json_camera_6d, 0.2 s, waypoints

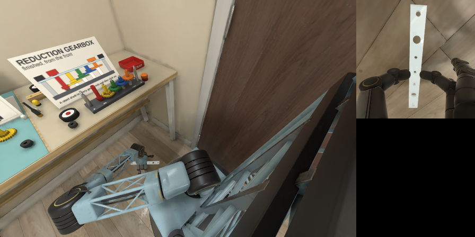R -309 415 1108, 0 65 76, 2 76 -65, 20, tips 0 -24 159, 30 96 176, 0 19 161, -30 97 175. Base. Camera 1155, 0 -64 -77
{"arm": {"position": [-0.309, 0.415, 1.108], "rotation": [1.000, -0.013, 0.014, 0.019, 0.761, -0.649], "gripper": 0.020, "thumb": [0.000, -0.024, 0.159], "index": [0.030, 0.096, 0.176], "middle": [0.000, 0.019, 0.161], "ring": [-0.030, 0.097, 0.175]}, "base": [0.000, 0.000, 0.000]}

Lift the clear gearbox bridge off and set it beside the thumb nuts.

{"arm": {"position": [-0.309, 0.415, 1.108], "rotation": [1.000, -0.006, 0.009, 0.010, 0.756, -0.654], "gripper": 0.006, "thumb": [0.000, -0.014, 0.153], "index": [0.030, 0.096, 0.176], "middle": [0.000, 0.004, 0.153], "ring": [-0.030, 0.095, 0.176]}, "base": [0.000, 0.000, 0.067]}
